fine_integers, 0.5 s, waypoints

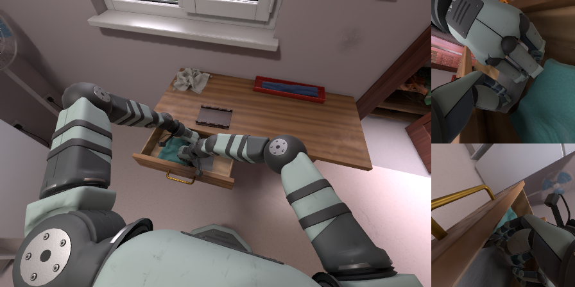R 430 235 729, 19 0 -98, 1 100 0, 0, tips 11 35 103, 23 43 104, 3 48 105, -12 44 103. L 514 235 728, 21 1 -98, 0 100 1, 0, tips 13 -36 103, 14 -49 106, 4 -47 105, -10 -42 103. Base. Head 15 57. Camera 123 21 1411, 52 14 -84, 26 -97 0
43047,23511,72864,80,29478,37,0,1105,3532,10266,2304,4260,10422,295,4846,10504,-1155,4416,10313,51362,23493,72781,38,29275,124,0,1342,-3559,10312,1370,-4874,10551,375,-4662,10485,-1041,-4230,10270,0,0,0,2601,9945

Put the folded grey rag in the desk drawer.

43066,24229,72852,79,29455,64,0,1551,5821,9076,1667,3156,9839,370,4091,10131,-1088,4124,10184,51404,24047,72769,30,29258,135,0,1593,-5826,9146,1627,-3151,9848,408,-3865,10083,-1006,-4246,10194,13,-8,1,2590,9944
